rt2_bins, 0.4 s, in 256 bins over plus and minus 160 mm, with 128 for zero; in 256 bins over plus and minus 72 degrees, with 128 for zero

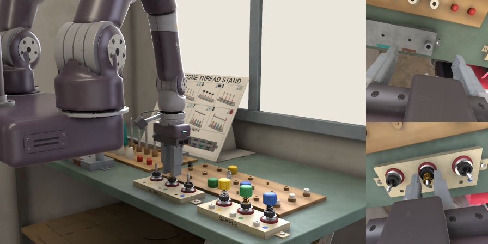R 375 -26 57, -1 0 -100, 0 -100 0, 24. L 396 311 190, 0 0 -100, 0 -100 0, 94. Base. Camera -360 -944 385, 63 75 -17, 76 -65 -1

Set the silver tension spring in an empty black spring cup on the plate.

0 128 128 133 128 128 128 184 128 128 128 128 128 128 0 128 128 128
